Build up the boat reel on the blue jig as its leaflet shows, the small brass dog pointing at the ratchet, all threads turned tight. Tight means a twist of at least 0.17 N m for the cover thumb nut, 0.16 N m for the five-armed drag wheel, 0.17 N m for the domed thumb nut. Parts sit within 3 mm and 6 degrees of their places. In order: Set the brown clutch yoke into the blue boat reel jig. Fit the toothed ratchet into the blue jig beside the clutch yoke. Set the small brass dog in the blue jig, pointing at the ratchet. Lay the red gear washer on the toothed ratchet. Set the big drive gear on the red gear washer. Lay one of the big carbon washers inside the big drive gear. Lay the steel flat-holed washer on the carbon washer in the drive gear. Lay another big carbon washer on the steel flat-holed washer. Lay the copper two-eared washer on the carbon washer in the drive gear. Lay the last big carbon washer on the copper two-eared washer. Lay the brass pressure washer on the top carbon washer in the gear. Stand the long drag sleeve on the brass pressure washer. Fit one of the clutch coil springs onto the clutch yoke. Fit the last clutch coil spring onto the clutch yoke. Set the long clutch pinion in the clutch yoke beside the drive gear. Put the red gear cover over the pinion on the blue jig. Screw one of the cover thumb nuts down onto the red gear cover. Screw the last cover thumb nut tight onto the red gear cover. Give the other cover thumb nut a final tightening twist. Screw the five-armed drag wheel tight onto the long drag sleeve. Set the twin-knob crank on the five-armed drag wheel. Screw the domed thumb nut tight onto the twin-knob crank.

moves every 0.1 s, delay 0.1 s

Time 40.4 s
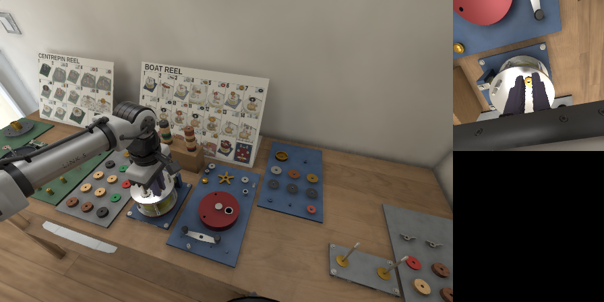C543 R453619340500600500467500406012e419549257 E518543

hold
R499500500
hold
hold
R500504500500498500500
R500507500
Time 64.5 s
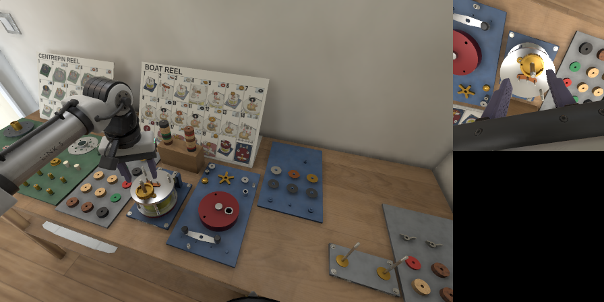C543 R447605343500600501402500481053e417555258 E518543

R556494514500503500500e510489535
R560501515500503500500e512492540
R560507516500503499500e514496542
R559510516500503499500e517499544
R559513515500503500500e520500545
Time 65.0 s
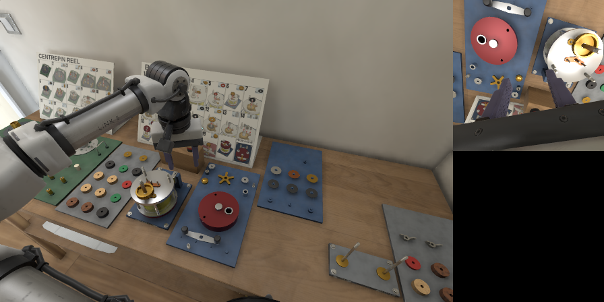C543 R476603350500600500401500486053e423551277 E518543

R559515515500503500500e523501545
R558517515500503500500e526504545
R557519515500503499500e529506544
R556523515500504499500e531508542
R555525515501504500500
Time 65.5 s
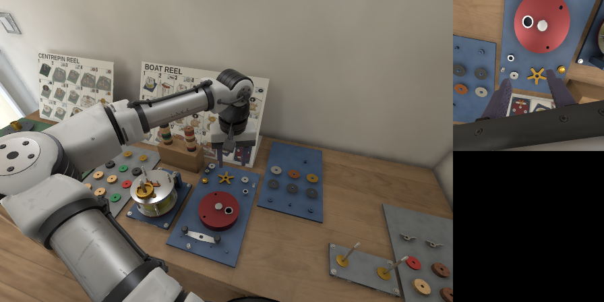C543 R507611358500600500400500491053e437552301 E518543

R553529514501503500500
R550533513500503499500
R543537511e533519529
R533539509501502500500e528517522
R522535506
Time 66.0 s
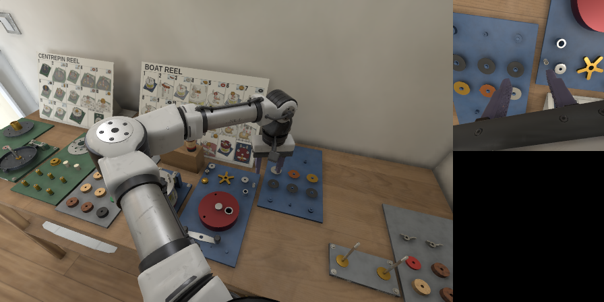C543 R535628365500600499400500497053e456560321 E518543

R510525503
R503514501
hold
R500501500
hold
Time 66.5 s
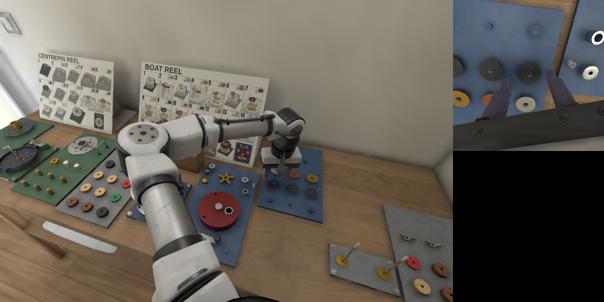C543 R541640366500600500400500499053e462566325 E518543

hold
R499505500
R498510500
R498511500
R499509500
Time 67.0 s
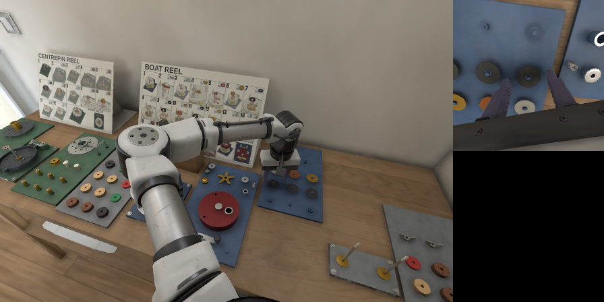C543 R541642366500600500400500499053e461567325 E518543

R500505500
hold
hold
R500500500500500500480
hold
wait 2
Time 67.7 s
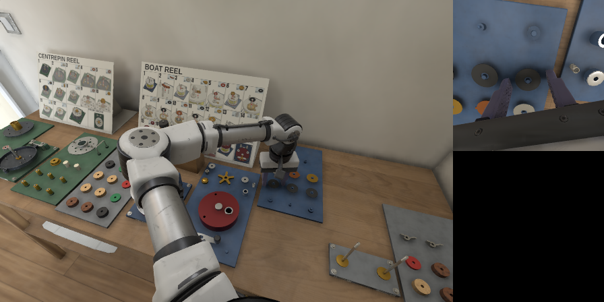C543 R540644366500600500400500499048e461569325 E518543

hold
hold
hold
R500495500
R499488500
R494479498e494486495
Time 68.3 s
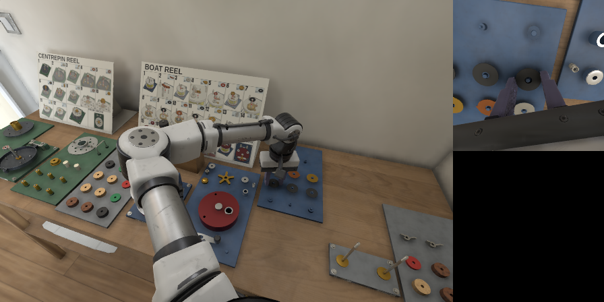C543 R540643366500600500400500499036e461568325 E518543

R486471496e487482490
R473465493e478481483
R462464490499501500500e468480474
R454467488499502500500e465482469
R450470487e464486465
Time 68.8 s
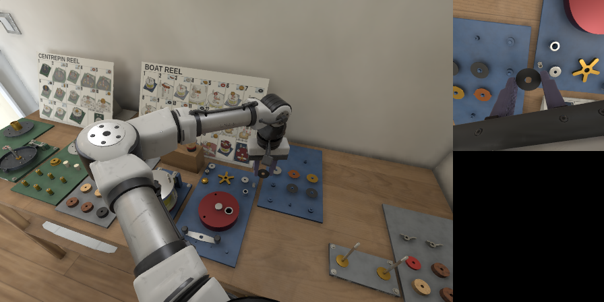C543 R527626363500600500400500499036e452559318 E518543

R447474487500501500500e465487461
R446477487500502500500e467490459
R445480486e470493458
R444482485499502501500e472496457
R444483485e476496457
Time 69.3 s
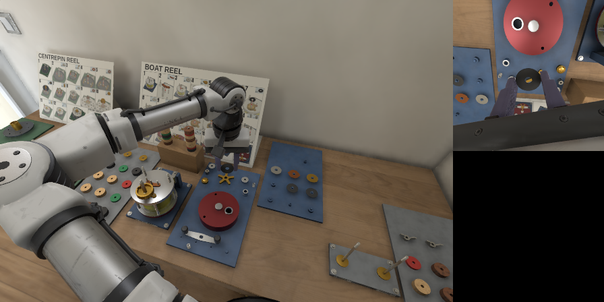C543 R498613356501600501400501502036e433553296 E518543

R444485486499502500500e479497457
R443487486e481500457
R443489486500501500500e484502458
R442491485500501501500e487502459
R443493485500502501500e490504463
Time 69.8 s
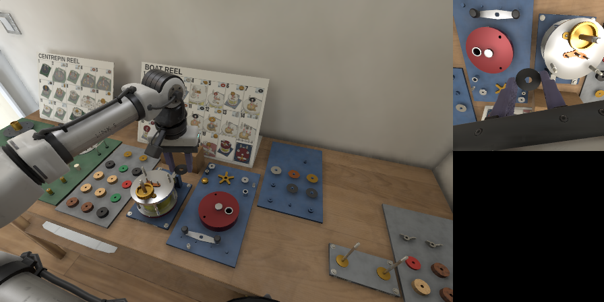C543 R467606348501600500400501505036e421553273 E518543

R448498486e492506468
R456503489e494506474
R470507493
R484508496
R494506499
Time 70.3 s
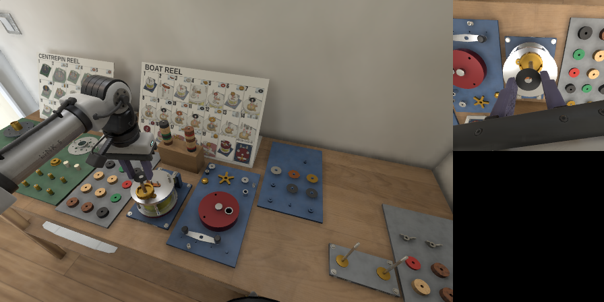C543 R444607343500600500400500507036e417556257 E518543

hold
hold
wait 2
R501503500
R501506500
R501508500
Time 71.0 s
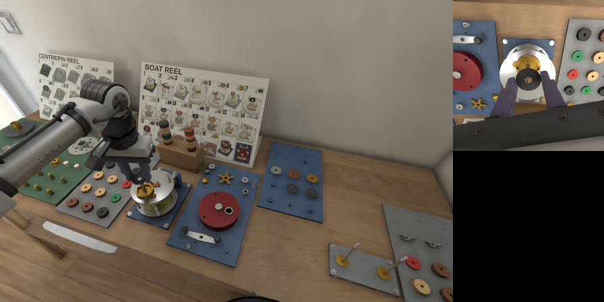C543 R444608343500600500400500507036e417557257 E518543

R500508500
R500508500
R500508500
R500512500
R500516500e499506499
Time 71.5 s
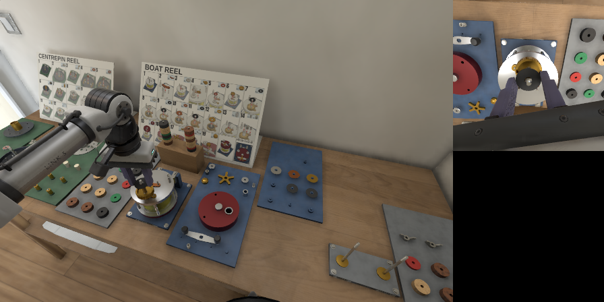C543 R444613343500600500400500507036e416560257 E518543

R500516500e499505499
R500513500
R500507500
hold
hold
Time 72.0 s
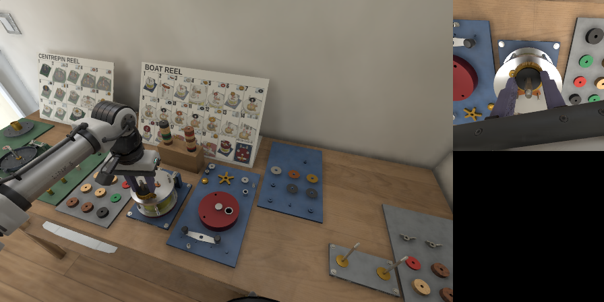C543 R444619342500600500400500507036e416563256 E518543

R500500500500500500510
R500500500500500500506
hold
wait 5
R500493500500500500507
R500485500
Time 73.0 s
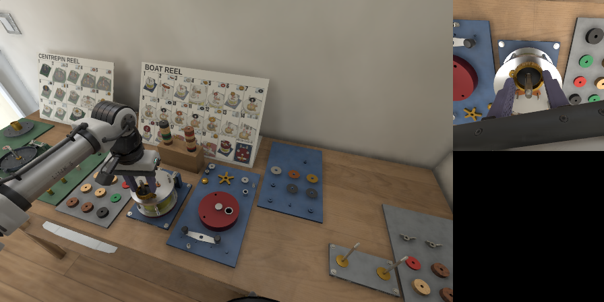C543 R444619342500600500400500507042e416563256 E518543

R500476500
R501470500e503484500
R505476501e503486502
R511485504e503491507
R524495510e503495516
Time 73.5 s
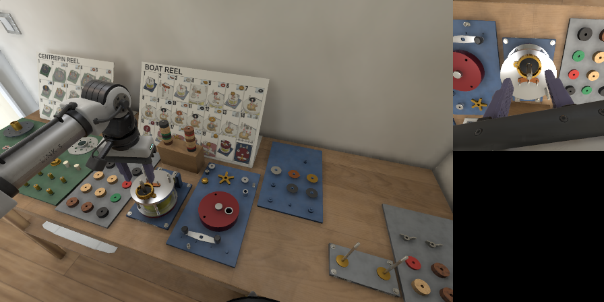C543 R445607343500600500400500507049e417557257 E518543

R537500515500501500500e505496526
R548505519500502500500e508497536
R553507522500503500500e511497541
R556509523500504500500e513499543
R556510522500504500500e517500545
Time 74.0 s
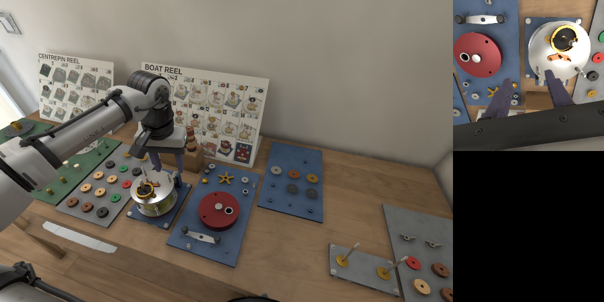C543 R465607351500600500400500509049e421554272 E518543

R556511522500503499500e520502546
R555512522500503499500e523505546
R555513522501504500500e527506546
R555514522501504500500e530505544
R555515522500504500500e533505542
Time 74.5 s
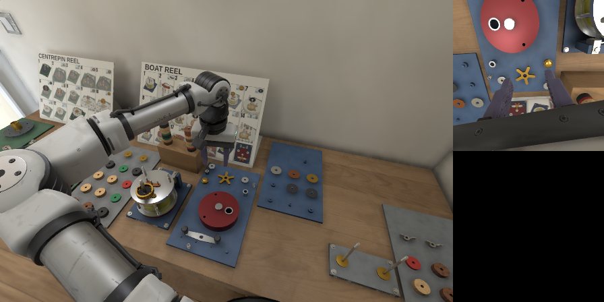C543 R496614362500600500401500516049e433556297 E518543

R554516522500504500500e536509541
R554518521501504499500e538510538
R554520521501504499500e540511535
R552523521500503500500e543514533
R550526520500503500500e543516529
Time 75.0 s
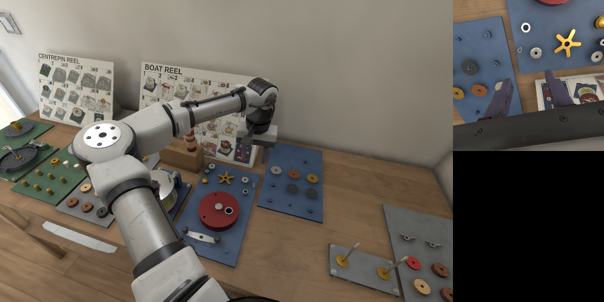C543 R525623374500600500403500524049e453560319 E518543

R542529517e538517523
R533529513501501499500e529517516
R519524508
R508517504
R502509501
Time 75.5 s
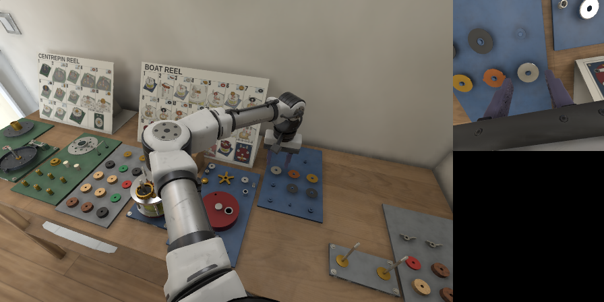C543 R545638381500600500404500527049e471569330 E518543

R500503500
hold
hold
R499503500500503500500
R499507500500505500500
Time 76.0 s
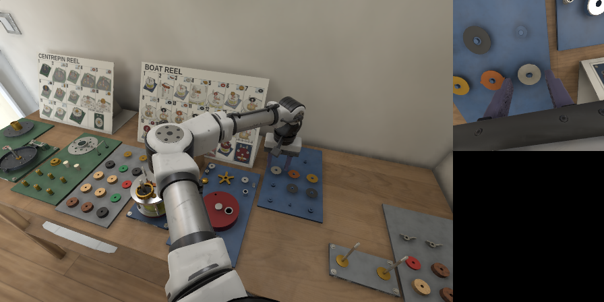C543 R546640382500600500404500527049e472570331 E518543

R499510500500504500500
R499511500
R499507500
hold
hold
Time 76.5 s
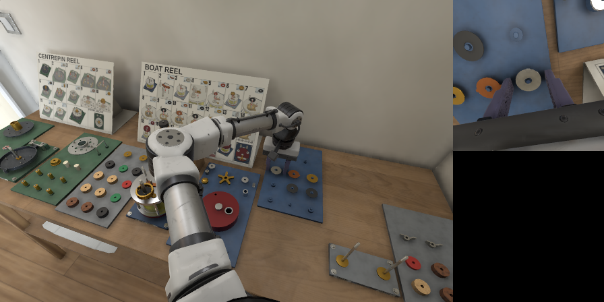C543 R546644382500600500405500532049e472573331 E518543

R500500500500500500484
hold
hold
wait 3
R500499500
R500495500
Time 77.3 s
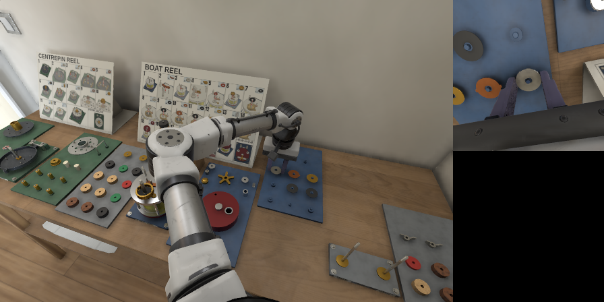C543 R545644382500600500405500532036e472573331 E518543

R499489500
R494480498e496487498
R488473495e487482493
R476468490e476481487
R464466486e467481481
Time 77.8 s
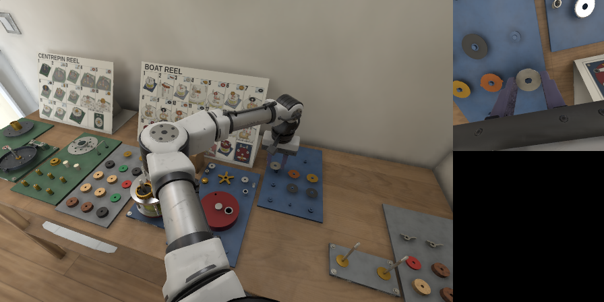C543 R543636381500600500405500532036e469568329 E518543

R456468483e463481476
R452471481
R451475480
R450478480
R448481479e465488463
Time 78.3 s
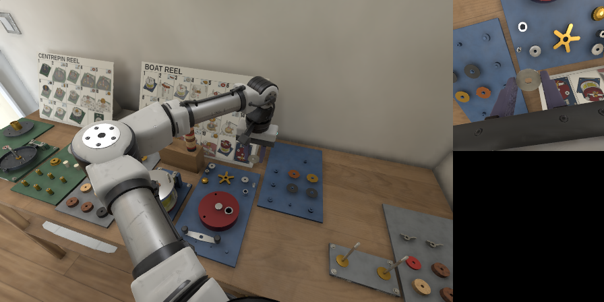C543 R520620372500600501405500532036e449559315 E518543

R447482479
R448483479
R448485480
R447487479e475495457
R446488479e478494456
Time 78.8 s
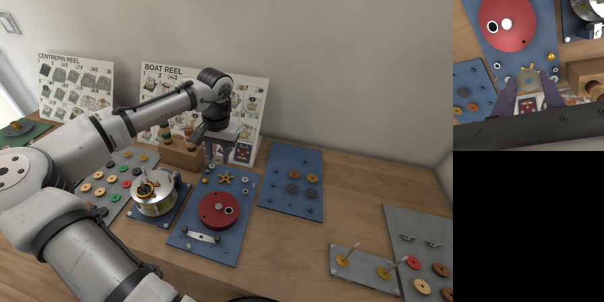C543 R492610361501600501405500532036e430555294 E518543

R446489479
R447491479
R446494478e486502458
R447496479e489502460
R452499481e492504466
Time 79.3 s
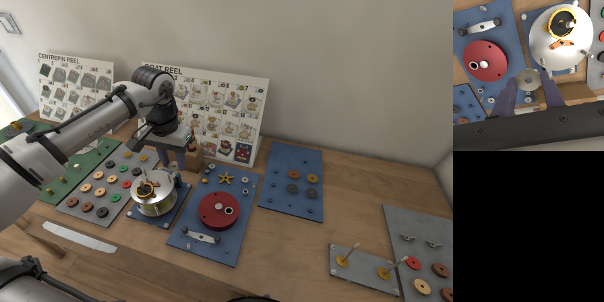C543 R462605350501600500405500532036e420555270 E518543

R460503484e494506472
R473507489e496506481
R486508494
R495506498
hold
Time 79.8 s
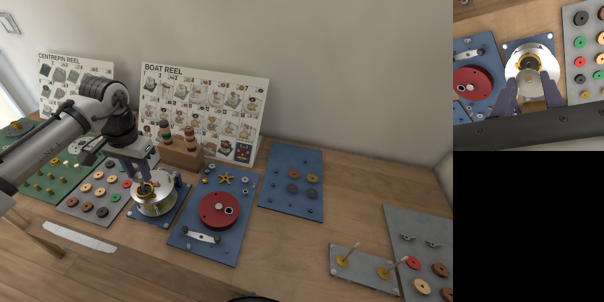C543 R444607342501600500405500532036e417558257 E518543

hold
hold
R500503501
R501506501500501501500
R501508500
R500508500
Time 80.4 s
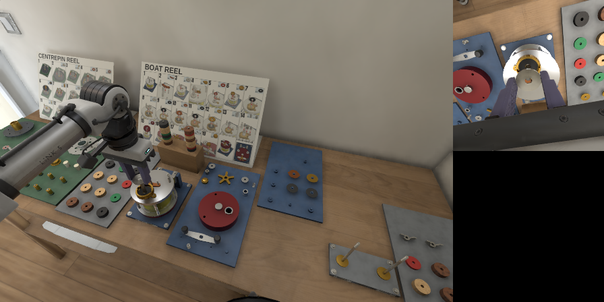C543 R444609343500600500405500532036e417559257 E518543

R500508500
R500508500
R500512500
R500516500
R500516500e499506499
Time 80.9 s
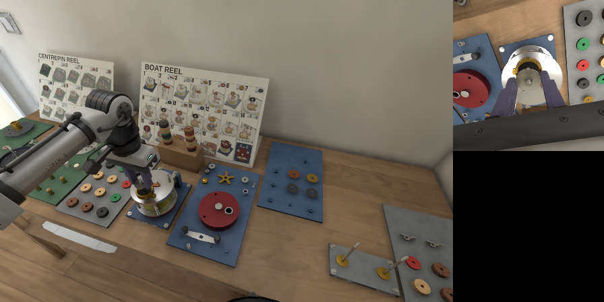C543 R444614342499600500405499532036e416562257 E518543

R500513500e499504498
R500507500e500501500
hold
hold
hold
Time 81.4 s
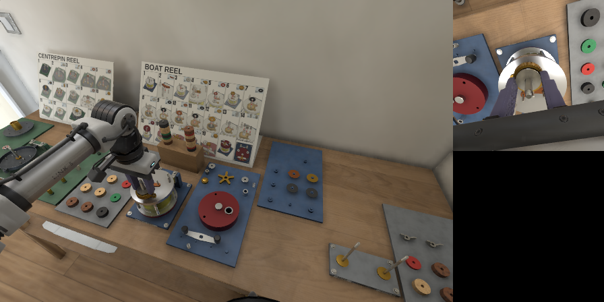C543 R444619342500600500405500532036e416563256 E518543

R500500500500500499506
hold
hold
hold
hold
hold
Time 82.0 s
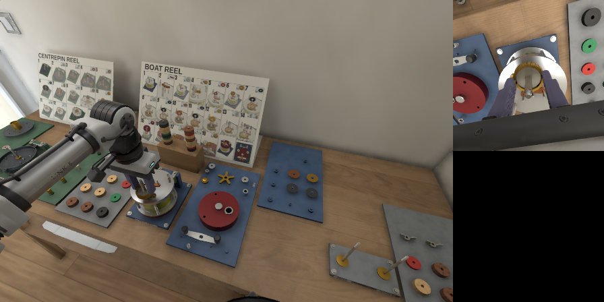C543 R444619342500600500405500532042e416564256 E518543

hold
hold
R500493500500500500508
R500485500
R500475500
R501470500
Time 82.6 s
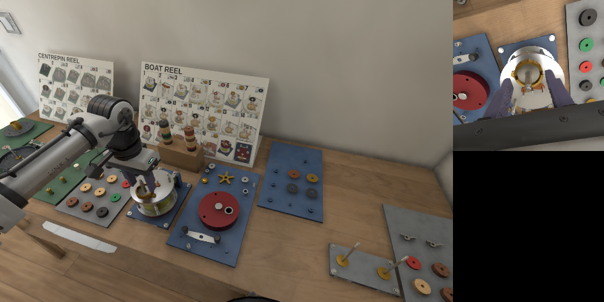C543 R444614342500600500405500532050e416562256 E518543

R506475501
R513486502e503489507
R528496505e503491512
R542501508e505494523
R553505510e507496531
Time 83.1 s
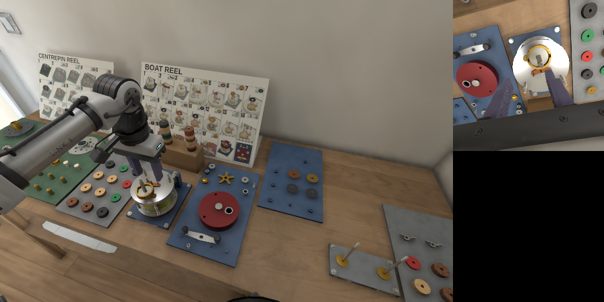C543 R453606344500600500405500532050e417557260 E518543

R558507511e509497536
R560509511e513496541
R561510511500500500500e515497542
R561511511e518499544
R561512511e522501546
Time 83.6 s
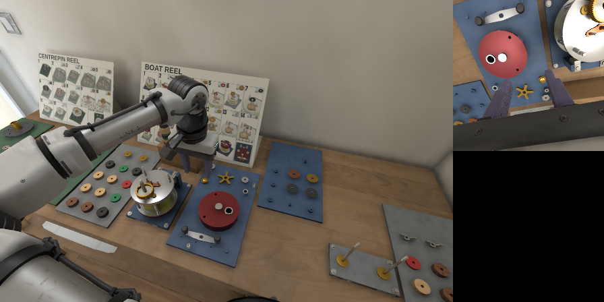C543 R485610349500600500405500532050e423554280 E518543

R560513511e525500545
R559514511e529502545
R559514511e533502544
R560516511
R559518511
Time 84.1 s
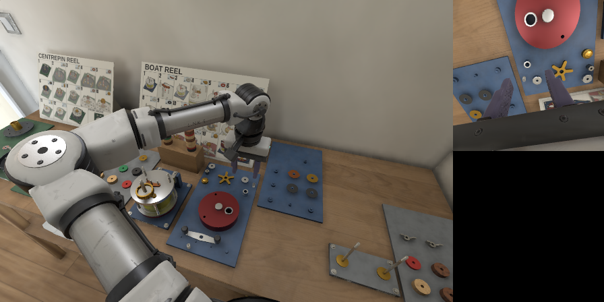C543 R517618355500600500405500532050e439555304 E518543

R558520510
R557522510e544510535
R555525510e545511531
R547529508e540516525
R536530507e532516518
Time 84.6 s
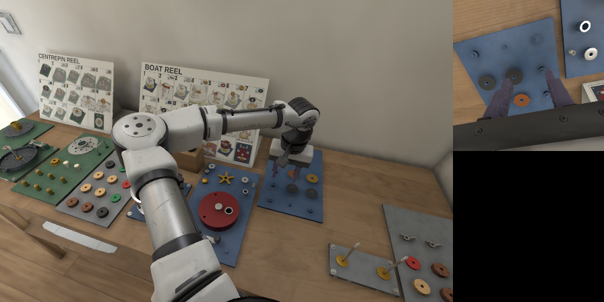C543 R548630360500600500405500532050e462560325 E518543

R522525505
R510517502
R502509500
hold
hold
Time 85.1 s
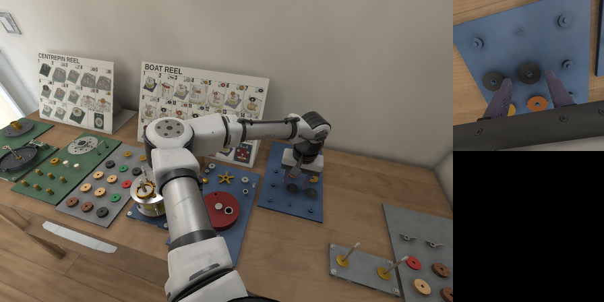C543 R556640361500600500405500532050e472567330 E518543

R500499500
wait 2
R499505500
R499510500
R499511500
R499509500
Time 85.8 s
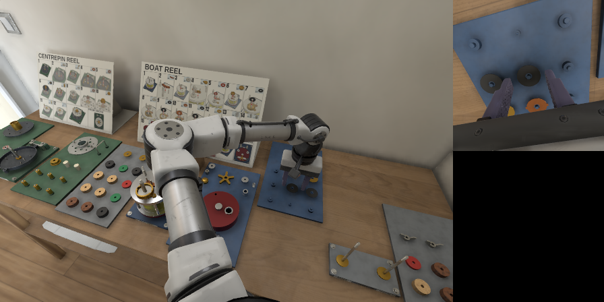C543 R556642361500600500405500533050e472568330 E518543

R500505500
R500502500
hold
hold
R500500500500500500483
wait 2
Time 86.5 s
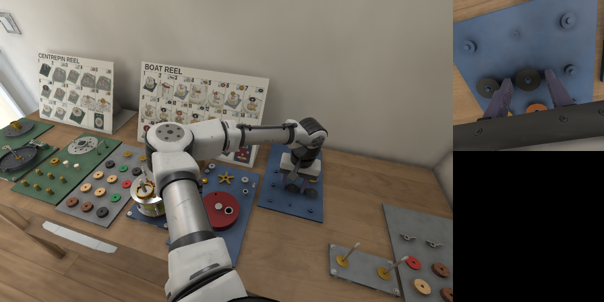C543 R555644361500600500405500533050e472569330 E518543

hold
hold
hold
R500499500
R500494500
R498488500
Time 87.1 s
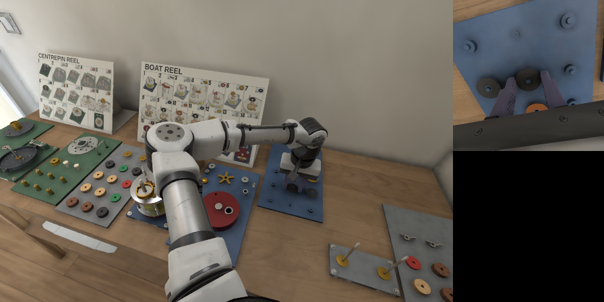C543 R556644361500600500405500533037e472569330 E518543

R493480499
R486473497e486482492
R472467495e474479485
R459465493e464480478
R451468491e459482472
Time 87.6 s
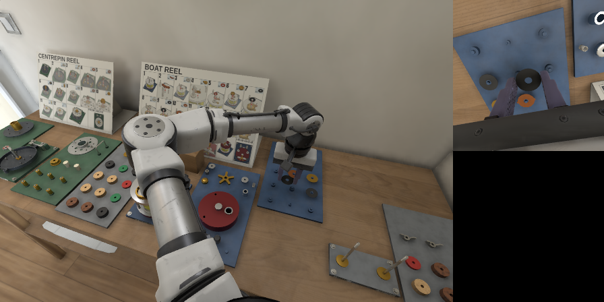C543 R546630360500600500405500532037e465563327 E518543

R448473490e460484469
R446477490e461487466
R445478490
R444481490
R443483490
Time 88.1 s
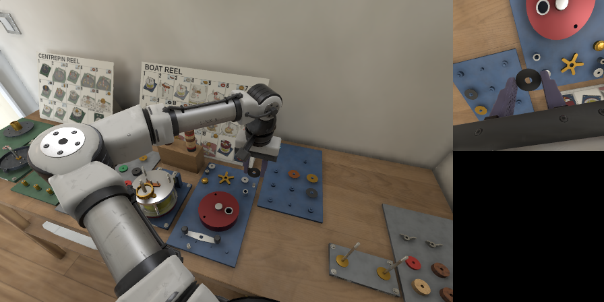C543 R518616355501600500405500532037e443555309 E518543

R443484490e470494457
R443485490e473494456
R443487489e477497457
R442488489
R441489490
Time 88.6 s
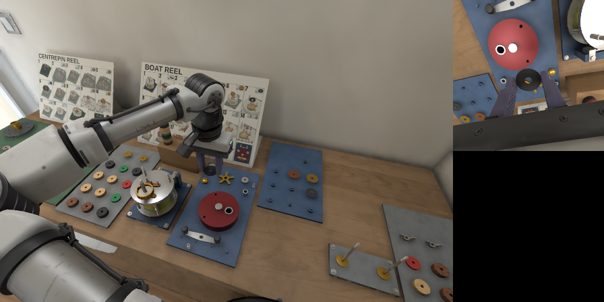C543 R487608350501600500405500532037e426553285 E518543

R442491490e485503460
R442494490e489501463
R442495490e491503465
R447499490e493506470
R455503492e495506477
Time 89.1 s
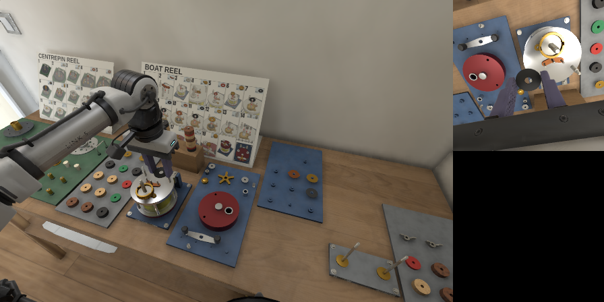C543 R455604344500600500405500532037e418555264 E518543

R470507495
R484509497
R494506499
R499502500
hold
